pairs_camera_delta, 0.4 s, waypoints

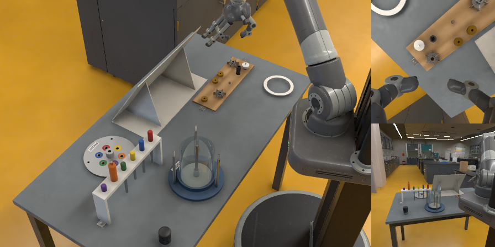R 207 -363 2103, 0 70 72, -96 19 -19, 47, tips 0 -37 158, 30 125 157, 0 34 159, -30 124 158. Base. Camera 1431, 0 -69 -73

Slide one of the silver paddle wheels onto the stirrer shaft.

position x=-1 y=+65 z=+67 rotation rx=+0.6 ry=-0.3 rz=+0.1 grip=+1 thumb thumb_x=+0 thumb_y=-1 thumb_z=+0 index index_x=+0 index_y=+0 index_z=+0 middle middle_x=+0 middle_y=+0 middle_z=+0 ring ring_x=+0 ring_y=+1 ring_z=-1 | base forward=+0 left=+0 turn_left=+0.0
